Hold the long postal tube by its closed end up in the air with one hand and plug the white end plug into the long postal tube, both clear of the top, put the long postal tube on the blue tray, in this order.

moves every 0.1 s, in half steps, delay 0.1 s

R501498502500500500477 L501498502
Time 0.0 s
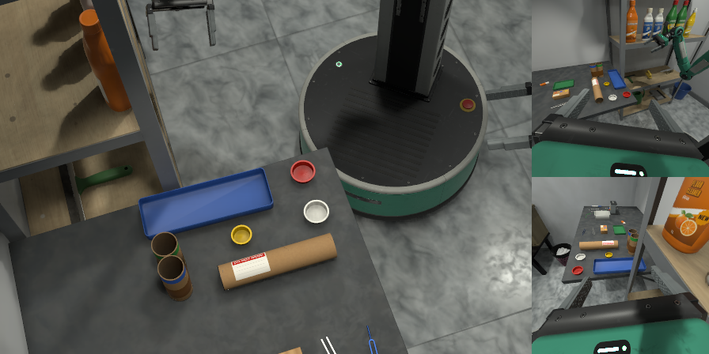C563 R435884516509543410404479481110e445937615 L579865454404529508513517598110e661921501

R505504496502502499500 L494504502501498497500
R510512486505506496463 L483512500504492494495
R520522472509512490500 L465522497509486488500
R530532458514518486500 L451534494514480485496
R534540446518522485500 L440542493515476482500
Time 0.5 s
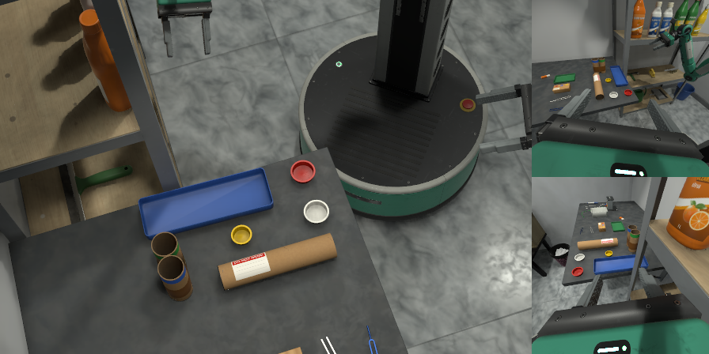C563 R437887512505547412402484486067e446937613 L574868453406534503507512599101e662920501

R536542439519524483500e513508428 L436546493516474479496
R534540435519524483500e518508417 L434546494517474477500
R534536433519526481500 L433546492518472479496
R528534431519526481500e506494421 L434546494518472479500e461494463
R526530429517526481500e485480433 L434546494518472479496e450498460
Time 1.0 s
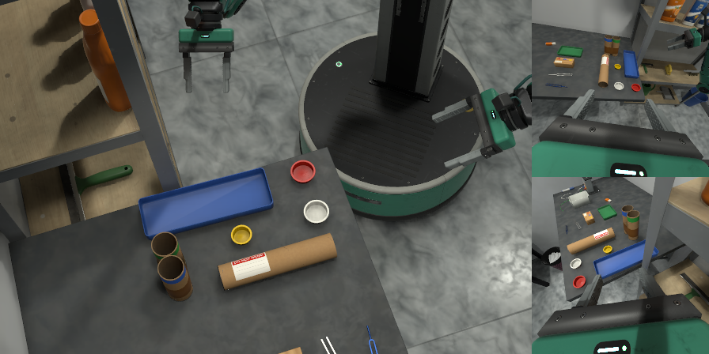C563 R446898494496562422400501506067e449939595 L557881451415551488485497599093e660917496

R521526427514526480500e470468439 L432546494517472477500e440498457
R518524424514526480500e467462437 L433546496517474477497
R514520421514526480500e470458432 L435546497518474479500
R514516421512528479500e475456428 L437546497518472479495
R512514419512528479500e473450429 L437546497517472477500
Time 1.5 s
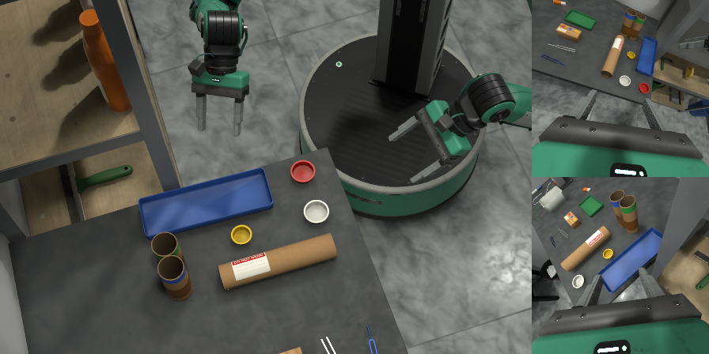C563 R451906472490574434407517534067e442928574 L538895449433571479458486589081e641917484

R511514418512526479500e470440428 L435546497517474477497
R509512416512526479500e469434430 L435546497518474479500
R509512416511528477500e475430428 L438546499518474479496
R509510416511528477500e481428428 L438544499517474477500e419484476
R509510418512528479500e501438425 L436542499517474477500e432464465
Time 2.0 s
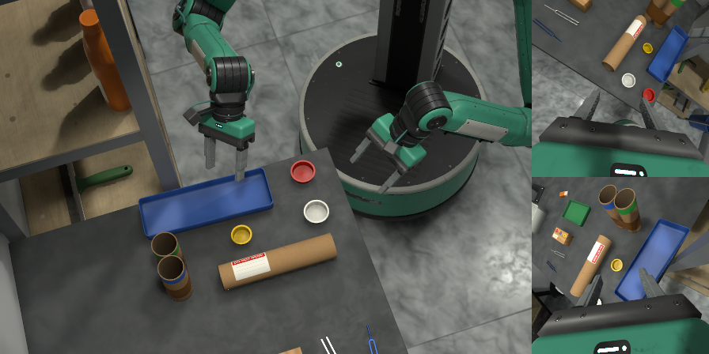C563 R453910452489583445421527556067e436915559 L523906447452585479437483576074e623917479

R511512418510526480500e520448425 L438544499518472479500e441450459
R514514419511526477500e529450426 L441546500518472479500e442448463
R513516421511528477500 L445546500518474479500e436458474
R510520426512528479500 L448546502518474479500e433460479
R513528434512528479500 L454552501518474479500e434468487
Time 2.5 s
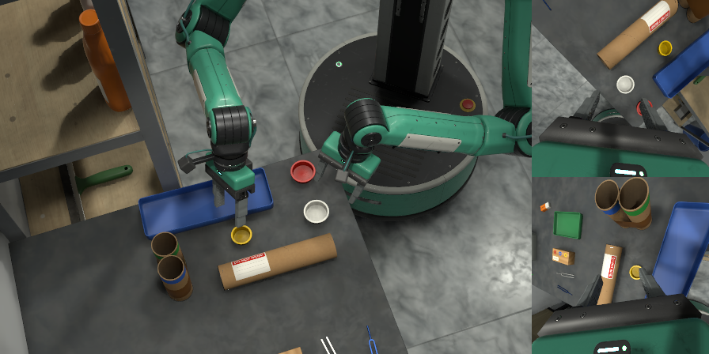C563 R456915428493591458446532578067e444900536 L506920447477596486416488553074e602904469

R512532438512526479500 L460554501516474479500e437468490
R512542451512526479500 L470558504516474479500e442478499
R510548462510524480500 L480558503517476481500
R507546478509520482500 L489552506514480485500
R503536490506514487500 L498538505509486488500
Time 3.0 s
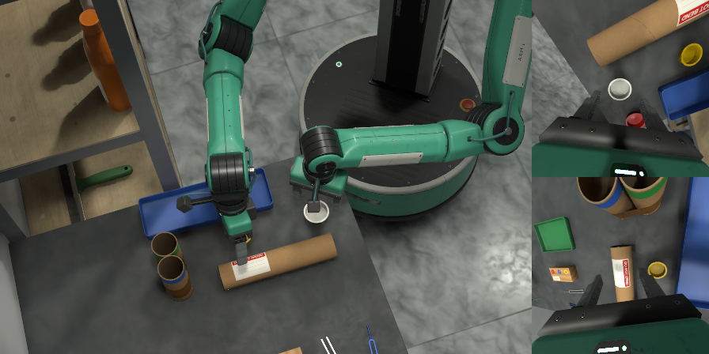C563 R458926416501595469471530591067e456893524 L498935447497600498405498532074e589900470

R504522499 L501520504504492494500
R503508503499502498500 L503508503
R503500503 L501500504500500500500
hold
hold
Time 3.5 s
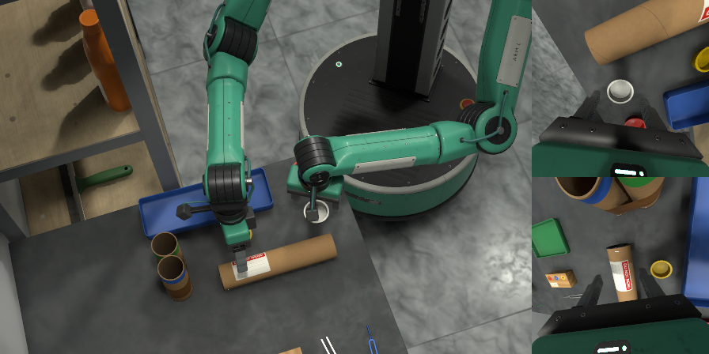C563 R458929415503595470475530592067e457893524 L498938447500600500404500529074e587901470

hold
hold
R501496504 L501496502
hold
R501496504 L501496502
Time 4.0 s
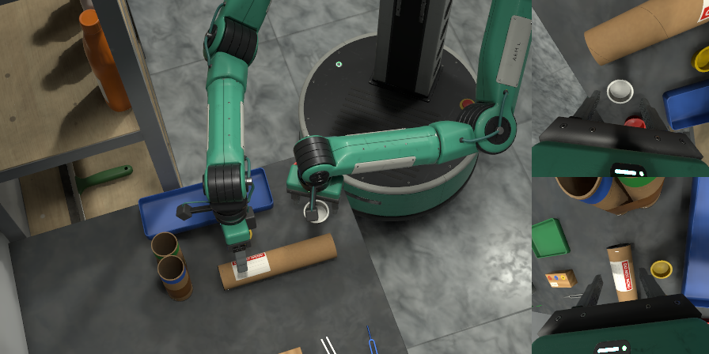C563 R458929415503595470474530592067e457893524 L498938447500600500404500529074e587901470

hold
hold
R504516501 L502506499
R507536495e509496490 L501516497
R509552490e509490488 L501524497
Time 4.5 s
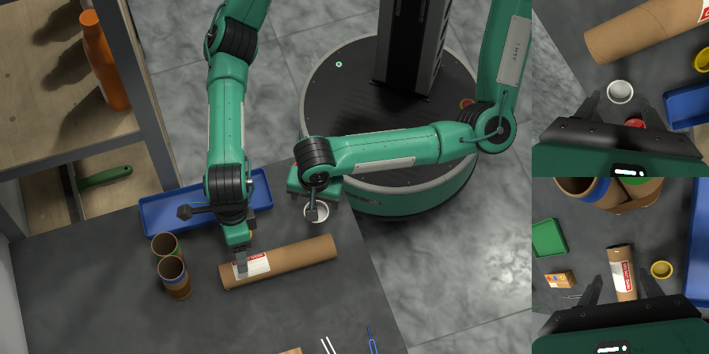C563 R459933415503595470474529592067e458894524 L498940447500600500404500529074e587901471

R506554487e518490485 L500524500
R503550490 L501522502
R504538494500500500500 L501518502
R501522497 L503512501
R502510499 L501506502
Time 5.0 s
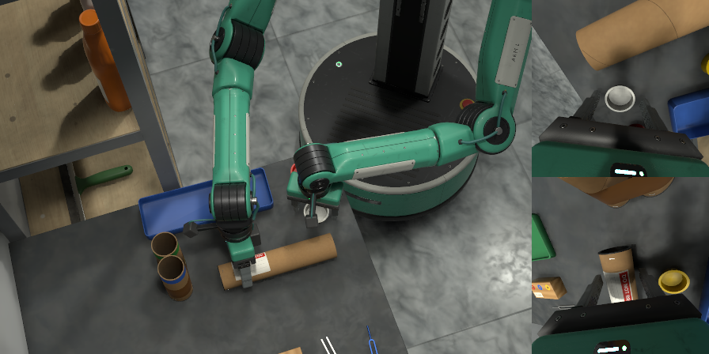C563 R460944412503596471474529592067e461893522 L498945446500600500404500529074e587903472

L501502502
R501498502
R501498502500500500460 L501498502500500500460
R501496504500500500460 L501498502500500500460
R501496504500500500460 L501498502500500500460
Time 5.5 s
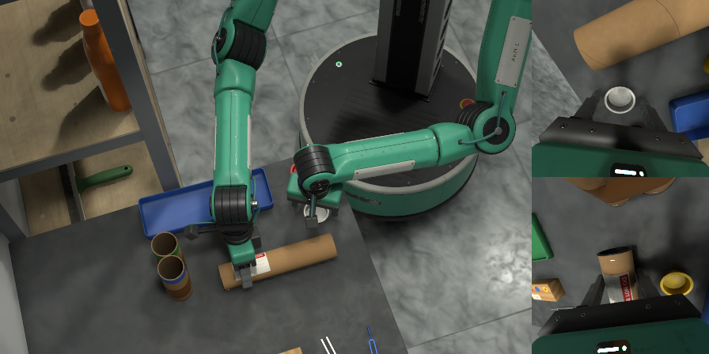C563 R460945412503596471475529592053e462893521 L498946446500600500404500529055e587903472

R501496504500500500490 L501498502500500500460
R501496502500500500490 L501498502500500500490
R501496502500500500490 L503498501500500500490
L503498501500500500490
hold
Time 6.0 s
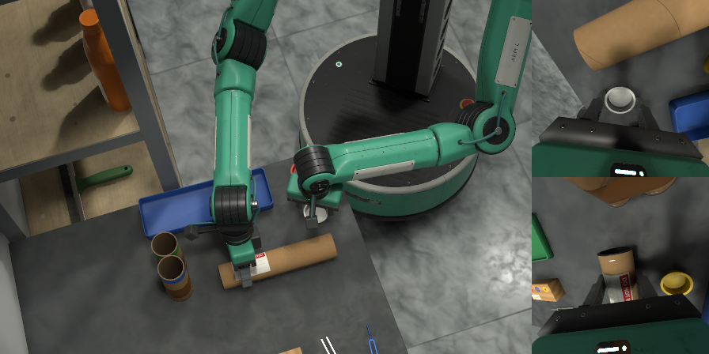C563 R460945412503596471474529592053e462892521 L498946446500600500404500529055e587903472

hold
hold
hold
hold
hold
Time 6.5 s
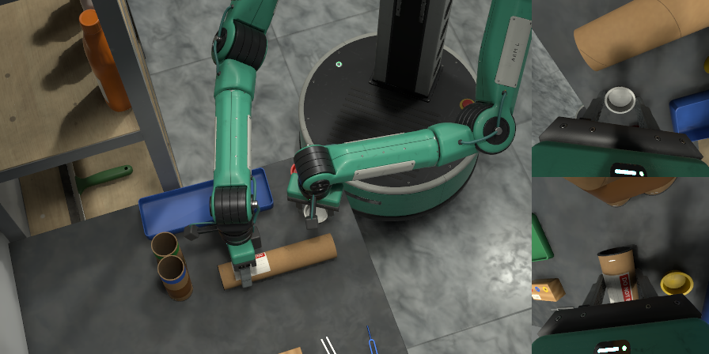C563 R460945412503596471474529592053e462892521 L498946446500600500404500529055e587903472

R502496506
hold
hold
hold
R501488504 L501478502
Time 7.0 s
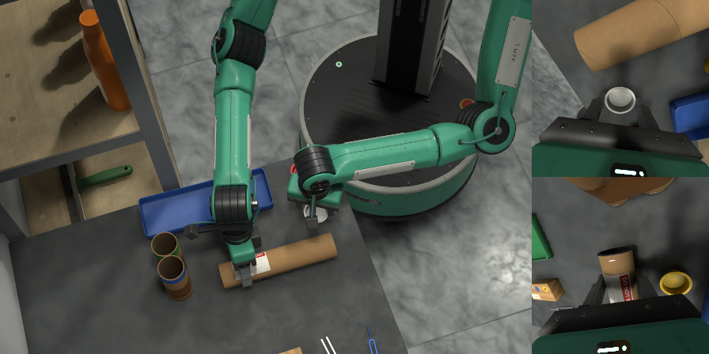C563 R460945412503596471474529592053e462893522 L498946446500600500404500529055e587903472

R501476504 L501456502498500501500
R501458504 L506426504495500504500
R503446503499500498500 L515408507494500508500e525460470
R510432503500498494500 L529396511488502515500e551460465
R519428506500494489500 L541398515483504523500
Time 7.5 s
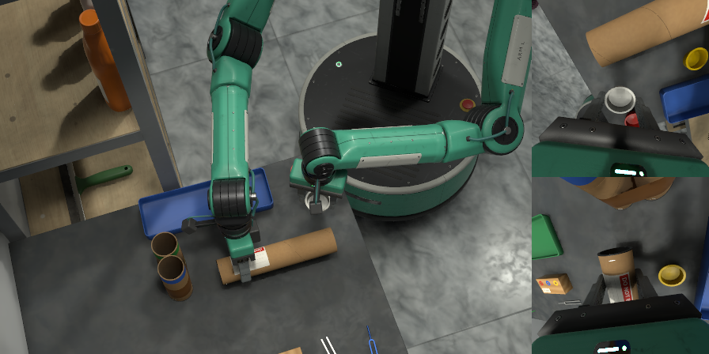C563 R460934412505595471475530592053e459890521 L501927447494600495404496529055e593896466

R528428507501492485500 L550406521478504529500
R535432509502490480500 L552412522476502530500
R537440508503488478500 L552418520476502530500
R539450509502486476500 L548420517476504530500
R539452509502486476500 L543420514476504530500
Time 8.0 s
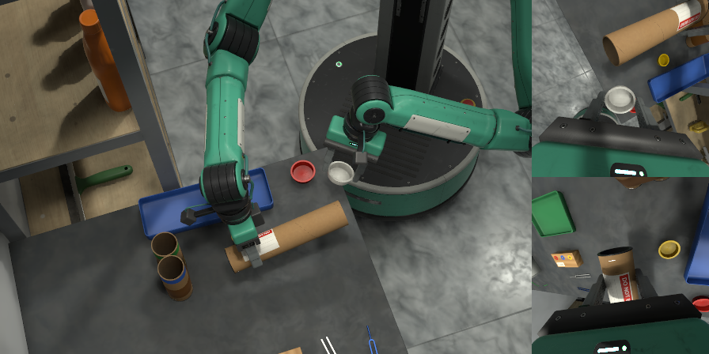C563 R468919413521594473471532590053e458886520 L513907452471593477408479534055e611895464

R539454509502486476500 L539422514475504530500
R539452509502486476500 L533426510475504532500
R540452511502488476500 L529430505475504532500
R540452511502488476500 L523432500475504530500
R536454511503488478500 L521436499475502530500
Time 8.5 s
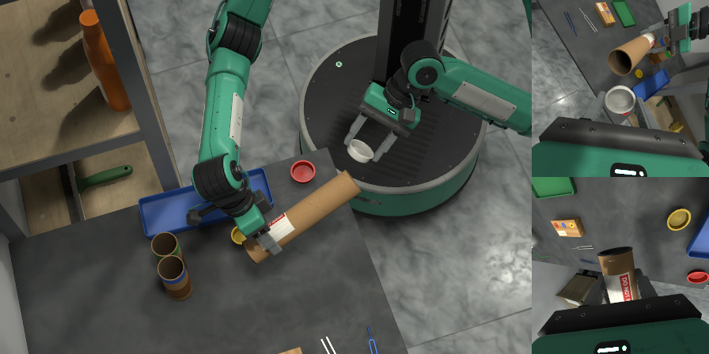C563 R479906415545587479468538587053e460881517 L522886454444571458419462545055e632894466

R531460510502488480500 L516440497476502530500
R527464510500490483500 L511446496478504527500
R520474508502494487500 L505460496482504521500
R513482506501496491500 L503472497488502515500
R506490504 L500486500494500508500
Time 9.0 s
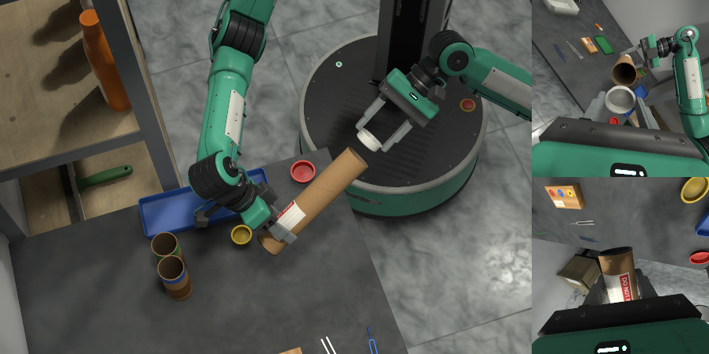C563 R485899416558580484467541585053e463878515 L525874452430550450429454554055e642896469

L499494503497500503500
hold
hold
hold
hold
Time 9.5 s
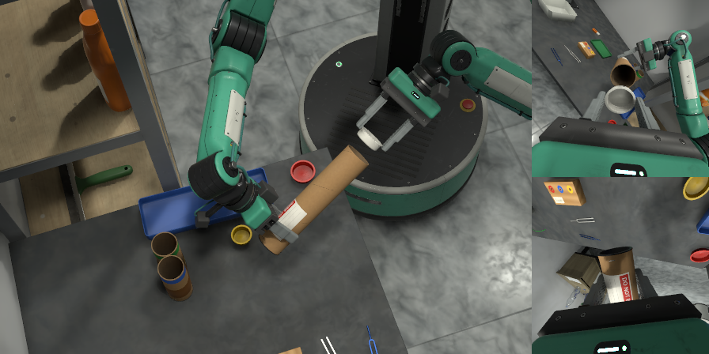C563 R485898416558580484467541585053e463877515 L525874452429548449430454554055e642896470

R498498505
L497500503
hold
hold
hold
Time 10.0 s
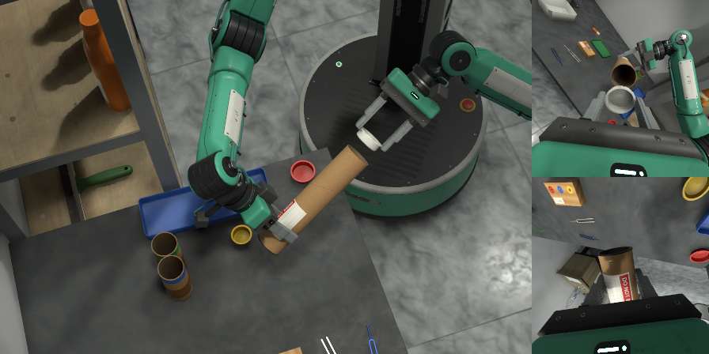C563 R485898416558580484467541585053e462877515 L525874452429548449430454554055e642897470

L498490494501496496500
L497480484500492494500
L493472475500490489500
L489474470500488489500
L487482475499492492500
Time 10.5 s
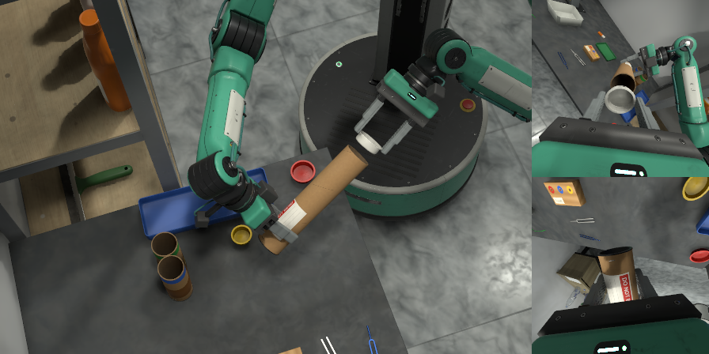C563 R485898416558580484467541585053e462877515 L524870448434552446425458550055e638893467

R499498504 L484496484499496496500
L487502492
L488504496
L489502500
L490500501501502502500
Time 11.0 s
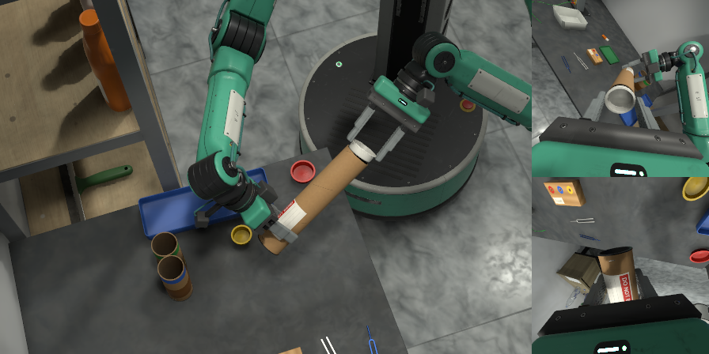C563 R485899416558580484467541585053e462878515 L520870444437554444422460548055e632892464

L494500500501510508500
L495502498501516515500
L496506495500512513500
L492506494500506506500
L485508493
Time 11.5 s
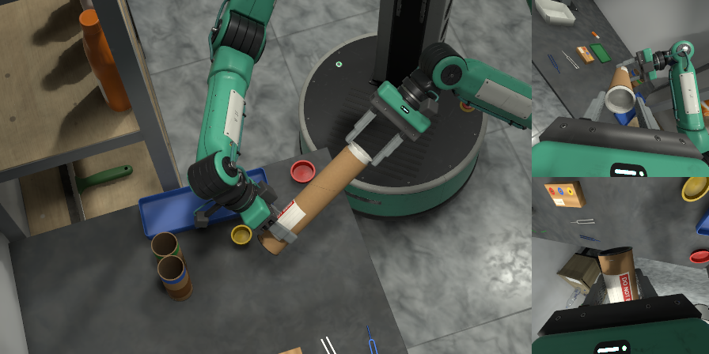C563 R485899416558580484467541585053e462878515 L519871442429549450430453554055e636895467

L483510493
L488508496
L492504496498500501500
hold
hold
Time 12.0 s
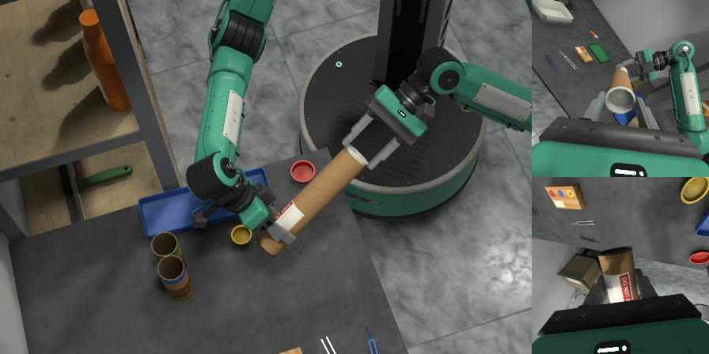C563 R484899416558580484467541585053e462877515 L518872442428548450430453554055e635895467

L489506498511494507500
L486510496522486514500
L486510496528482518500
L488508496528480520500
L489506498528480520500
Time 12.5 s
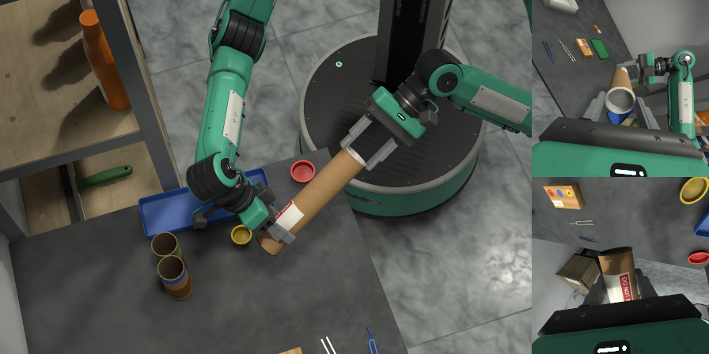C563 R484899416557580485466540585053e462877515 L517873441428549450431440541055e633898468

L490504497526482520500
L491504499520486514500
L493504498
hold
hold
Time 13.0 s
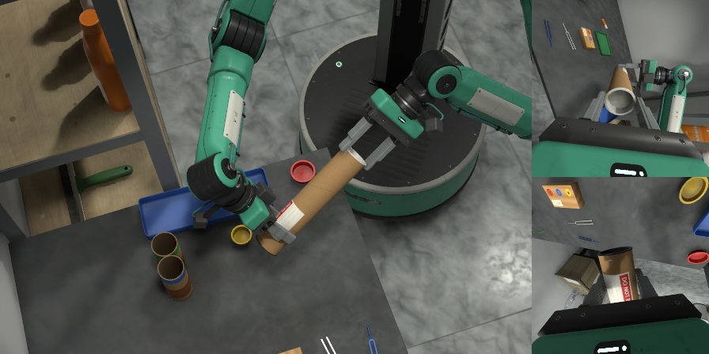C563 R484899416557581485466540585053e462877515 L516873441428549450434429525055e629903470

L499500503
L504496505
L508492506
L508492506e510492499
L506494506e508496499
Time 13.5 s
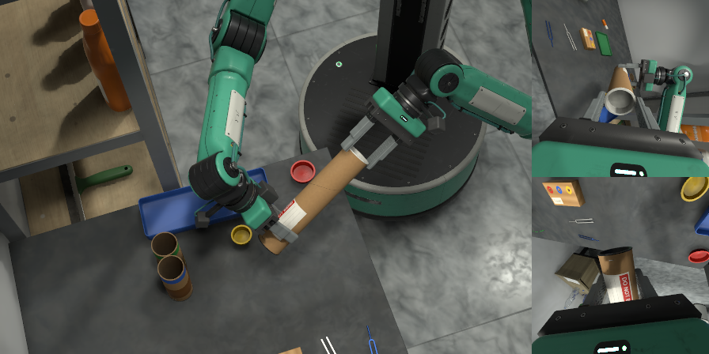C563 R485898417557580485466540585053e463877515 L517872441428549450434429525055e630902470

hold
hold
R494498502499502496500
L504494505500500500521
hold
